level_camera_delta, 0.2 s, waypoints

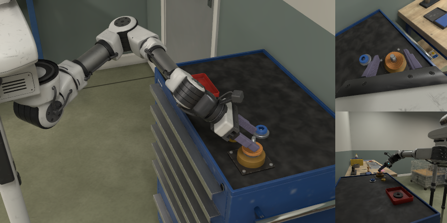R 228 753 930, 79 62 -6, -8 0 -100, 67. Base. Camera 831, 0 58 81, 100 0 0

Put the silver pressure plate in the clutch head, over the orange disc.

R509473535500493501504
